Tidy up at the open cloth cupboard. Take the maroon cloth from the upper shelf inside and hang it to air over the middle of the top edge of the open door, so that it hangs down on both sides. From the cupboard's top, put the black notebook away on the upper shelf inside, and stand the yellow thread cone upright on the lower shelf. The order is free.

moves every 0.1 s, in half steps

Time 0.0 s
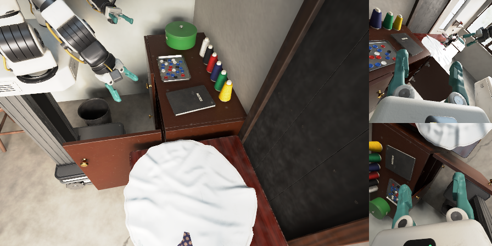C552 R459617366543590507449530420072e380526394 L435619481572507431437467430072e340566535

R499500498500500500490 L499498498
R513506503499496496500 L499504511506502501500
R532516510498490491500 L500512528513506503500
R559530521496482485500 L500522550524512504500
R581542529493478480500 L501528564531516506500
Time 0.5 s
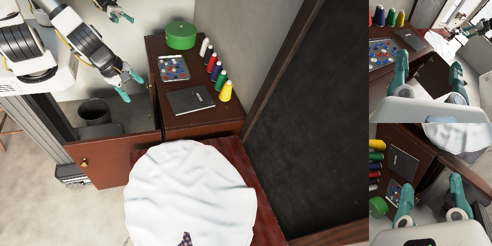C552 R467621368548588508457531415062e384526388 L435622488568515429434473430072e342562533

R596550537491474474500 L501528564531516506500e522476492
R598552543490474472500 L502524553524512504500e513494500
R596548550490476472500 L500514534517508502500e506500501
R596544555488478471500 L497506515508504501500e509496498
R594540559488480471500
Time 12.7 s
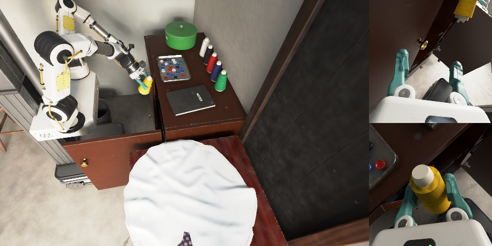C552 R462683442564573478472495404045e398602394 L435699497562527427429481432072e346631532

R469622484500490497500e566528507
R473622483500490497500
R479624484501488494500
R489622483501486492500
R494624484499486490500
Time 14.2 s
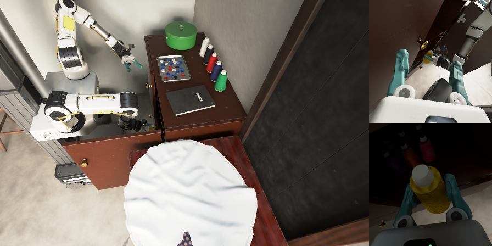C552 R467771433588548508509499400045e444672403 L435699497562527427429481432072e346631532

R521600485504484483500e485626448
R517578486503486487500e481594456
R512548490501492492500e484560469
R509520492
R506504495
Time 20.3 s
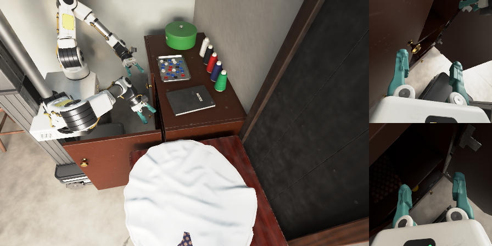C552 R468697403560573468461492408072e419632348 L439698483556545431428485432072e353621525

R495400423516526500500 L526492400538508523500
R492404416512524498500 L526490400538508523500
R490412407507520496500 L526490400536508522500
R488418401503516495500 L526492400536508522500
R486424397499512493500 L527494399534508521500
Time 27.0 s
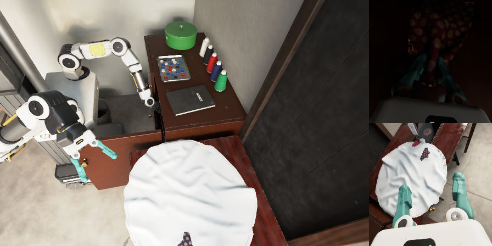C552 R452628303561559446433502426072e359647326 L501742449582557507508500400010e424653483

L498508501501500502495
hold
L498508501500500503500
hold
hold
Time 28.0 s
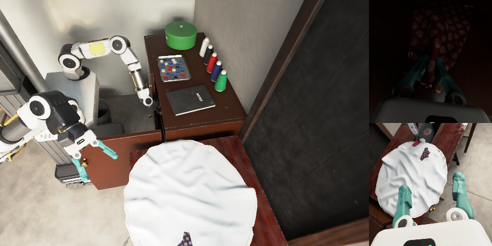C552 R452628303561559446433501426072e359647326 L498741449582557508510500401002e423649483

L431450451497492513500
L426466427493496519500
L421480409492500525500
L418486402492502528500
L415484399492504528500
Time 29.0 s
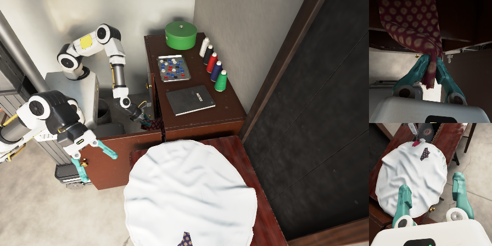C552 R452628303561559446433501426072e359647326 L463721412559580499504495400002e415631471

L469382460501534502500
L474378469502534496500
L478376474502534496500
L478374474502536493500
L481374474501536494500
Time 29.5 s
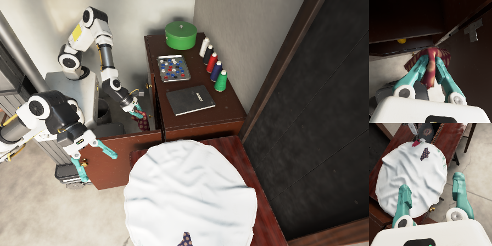C552 R452628303561559446433501426072e359647326 L458693404558579484477497403002e403616477

L481374474502536493500
L481376474501536494500
L478376474501536494500
L478374471499538493500
L476378465498538491500
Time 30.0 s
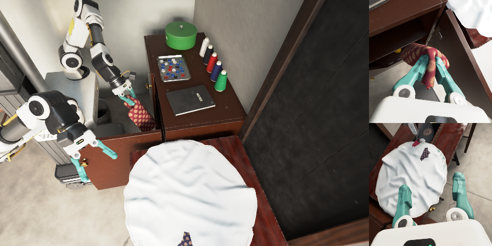C552 R452628303561559446433501426072e359647326 L453664397555577467450499413002e394610485

L476384452497538490500
L473394437494540490500
L470408418491540489500
L469424404488540489500
L465434393484540487500
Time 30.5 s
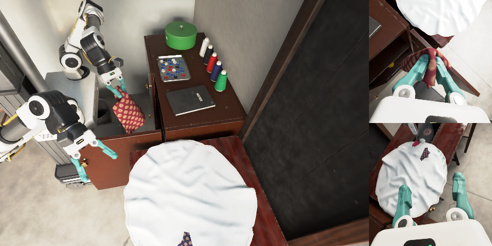C552 R452628303561559446433501426072e359647326 L447641382548570448426500432002e399613483

L465442386481540490500
L465448386481538490500
L466450388479538491500
L469456401482532491500
L474464422485526494500
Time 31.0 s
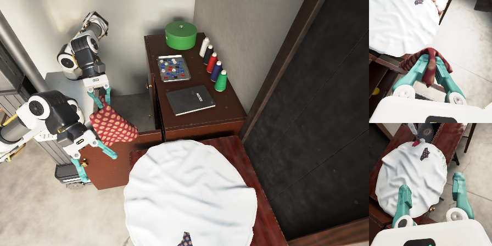C552 R452628303561559446433501426072e359647326 L440629355534559426410498457002e406620468

L483478452489516496500
L491488476
L495494494497504500500
hold
L497498503
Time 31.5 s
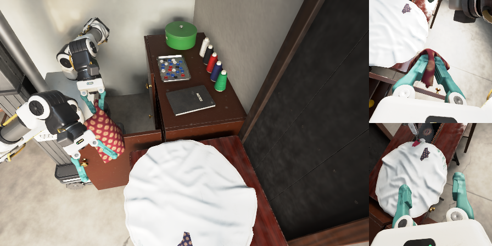C552 R452628303561559446433501426072e359647326 L438626349528555421407498465002e407622463

hold
hold
hold
hold
hold
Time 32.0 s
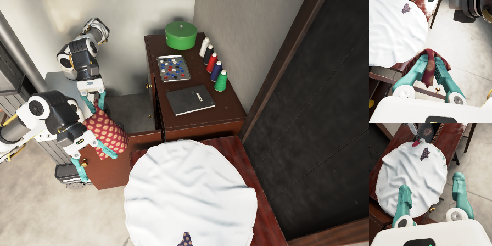C552 R452628303561559446433501426072e359647326 L438626349528555421406498465002e407622463

hold
hold
hold
hold
hold
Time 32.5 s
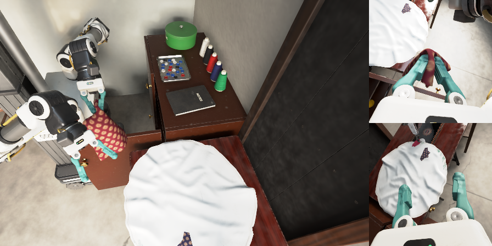C552 R452628303561559446433501426072e359647326 L438626349528555421406498465002e407622463

hold
hold
hold
hold
hold
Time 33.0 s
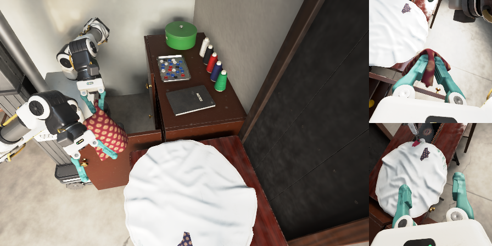C552 R452628303561559446433501426072e359647326 L438626349528555421406498465002e407622463

hold
hold
hold
L498522504502502499500
L498548504503504500500
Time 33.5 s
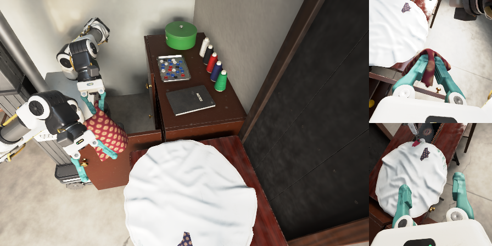C552 R452628303561559446433502426072e359647326 L437629349528555421406498465002e408622463

L498580507506508501500
L496596508507510502500
L494604521507508502500
L490598535506506501500
L487582553504504499500
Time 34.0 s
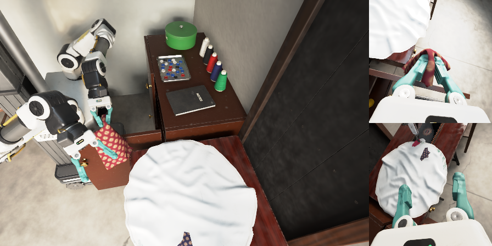C552 R452628303561559446433502426072e359647326 L437651353523559422404499471002e412626470

L483570564503502497500
L484560571
L484558574500498497500
L485558572500500497500
L484562568
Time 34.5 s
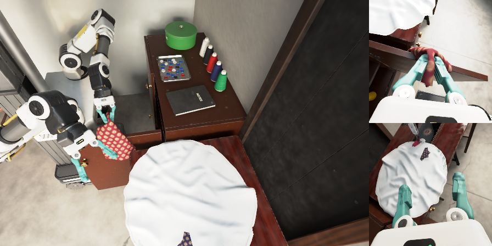C552 R452628303561559446433501426072e359647326 L433665368525558423405501470002e409623485

L487566556500506497500
L488570544502508499500
L491576533502510499500
L492578522504510499500
L496576508507508499500
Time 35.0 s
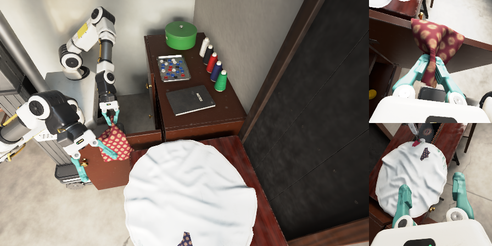C552 R452628303561559446433501426072e359647326 L431682378521559422403503476002e407623490

L499570496510504499500
L501560489511500501500
L503550487511500501500
L501530492507500499500
hold
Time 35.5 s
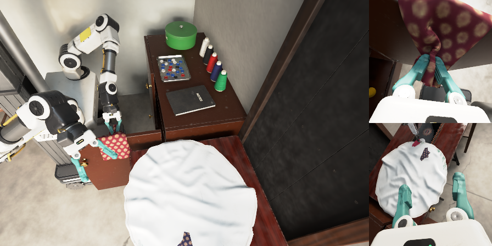C552 R452628303561559446433501426072e359647326 L432696376519565427402504478002e413628484

hold
hold
hold
hold
hold
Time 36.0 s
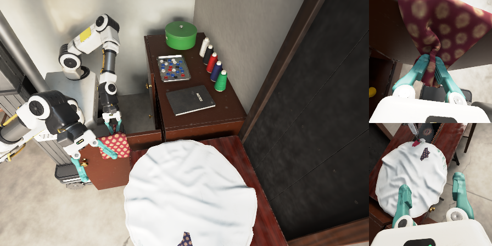C552 R452628303561559446433501426072e359647326 L431696376519565427402505478002e413628484

hold
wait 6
L498498501500500500540
L498498501500500500540
L498498501500500500540
L498498501500500500540
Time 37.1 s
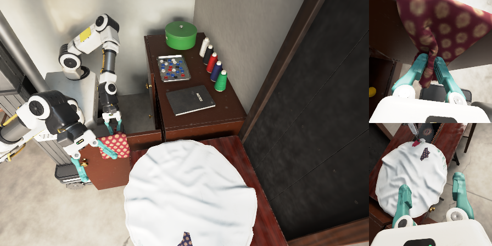C552 R452628303561559446433501426072e359647326 L431696376519565427403504478019e413628484

L498498501500500500540
L498498501500500500540
L500500503500500500530
hold
hold
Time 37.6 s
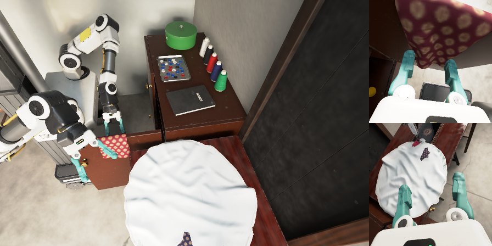C552 R452628303561559446433501426072e359647326 L432696376519565427403504478063e413627484

L498498501
hold
L497488518500496503500
L496478539499490506500
L510462559499480508500
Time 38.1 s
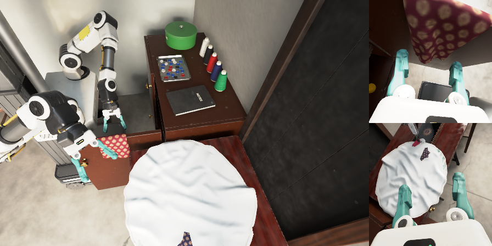C552 R452628303561559446433501426072e359647326 L431693380521566427403502474072e410625486

L531454565499472508500
L561446561499464506500
L586442550500460503500
L601440543498458501500
L607440541499458498500
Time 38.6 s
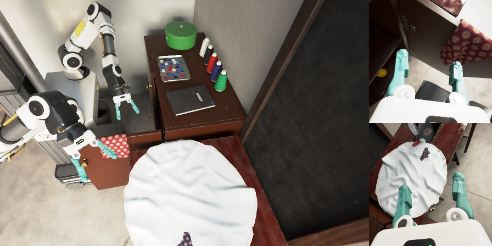C552 R452628303561559446433501426072e359647326 L448681392539566436415498447072e403620494

L603444542499458498500
L600448542499456498500
L598456543497456497500
L596464540499456496500
L594474541498456494500
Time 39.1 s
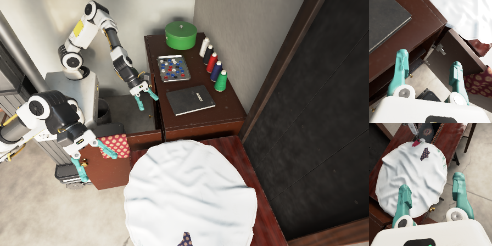C552 R452628303561559446433501426072e359647326 L470671401557565450435498424072e401617492

L590482542498456494500
L588488543498456494500
L584494542499458493500
L583498543499458493500
L583502543499456493500
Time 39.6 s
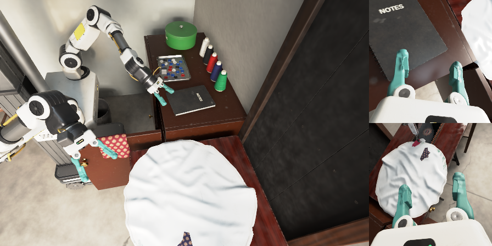C552 R452628303561559446433501426072e359647326 L491669410573562472465499406072e405619484

L580502543499456493500
L579504541499456493500
L573506538499462493500
L565510534501466494500
L549518524501476494500
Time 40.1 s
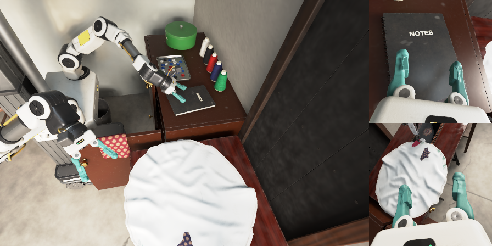C552 R452628303561559446433501426072e359647326 L509671419581559497496499400072e413627476

L537526516502486496500
L525532508502494496500
L518534503
L508524501
L503510500
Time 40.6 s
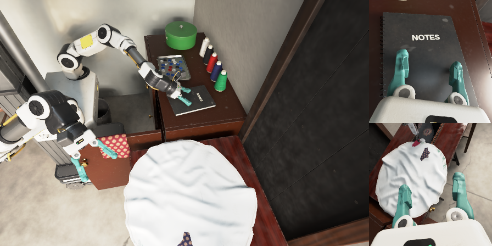C552 R452628303561559446433501426072e359647326 L516677421582557502503500400072e416633472

hold
hold
L482508497500502503500
L462508492500504503500
L443508488500508503500
L436508486501510502500
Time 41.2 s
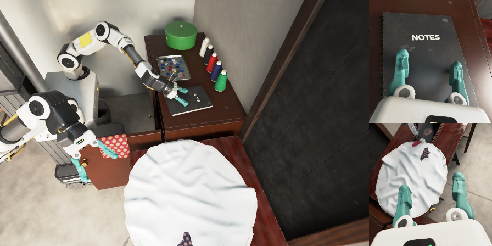C552 R452628303561559446433501426072e359647326 L510677420582557501501500400072e414629474

L433508486501510502500
L433508486500510503500
L434508487500510503500
L434508487500510503500
L440508488501508502500
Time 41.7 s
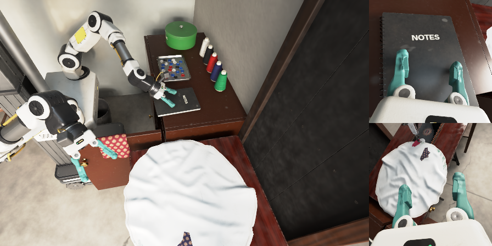C552 R452628303561559446433501426072e359647326 L497677417582556495494500400072e407621477

L450504490501508502500
L458486493507508499500
L463464497516510494500
L466450500525514487500
L462456501530518483500
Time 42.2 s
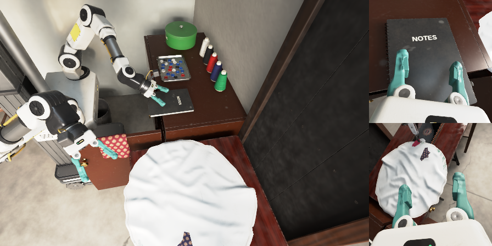C552 R452628303561559446433501426072e359647326 L487673415583555492487507401072e400614478

L460468499533520483500
L460480499536520483500
L462486498536518483500
L462488498537518482500
L462486498536518483500
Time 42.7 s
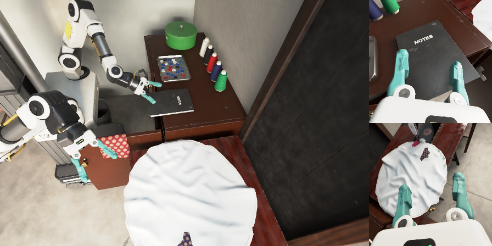C552 R452628303561559446433501426072e359647326 L477667414590543492474539412072e391608476

L460488499537516482500
L460488499538516484500
L462488498538514484500
L463486500538514484500
L463486500537512482500
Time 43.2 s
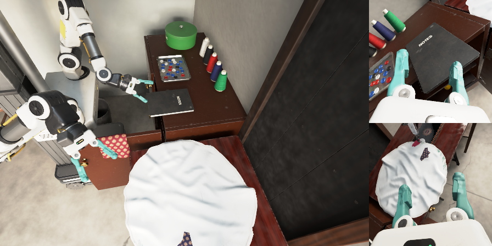C552 R452628303561559446433501426072e359647326 L469664414594534492471565430072e383604473

L463488500537512482500
L463490500538510484500
L467498501540508482500
L473508502539508481500
L483524504539506481500
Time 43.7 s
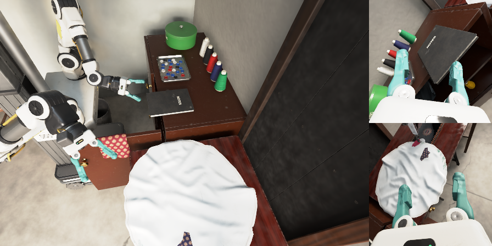C552 R452628303561559446433502426072e359647326 L460663414598521493478589460072e380603471

L490536506539504481500
L499550508537502479500
L506560510537500479500
L515562511535498479500
L523556509531498481500
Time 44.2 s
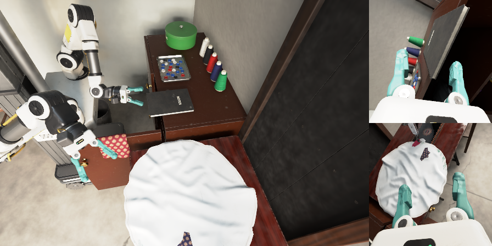C552 R452628303561559446433502426072e359647326 L460673415600508495492599487072e396611467

L539540506523500486500
L552522503512500493500
L558508501
L552502500
L533498501
